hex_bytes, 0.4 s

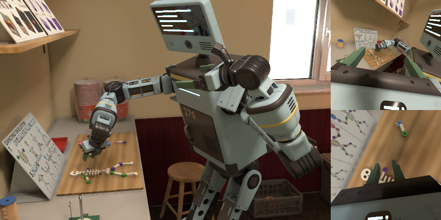R -374 634 1466, -41 79 45, 74 0 67, 33. L 79 174 1000, -70 16 70, 65 -27 71, 110. Base. Camera 1528, 0 27 96, 100 2 0

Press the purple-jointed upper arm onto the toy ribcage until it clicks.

B1BA95A0597484A618B21800800800800800800000800800800
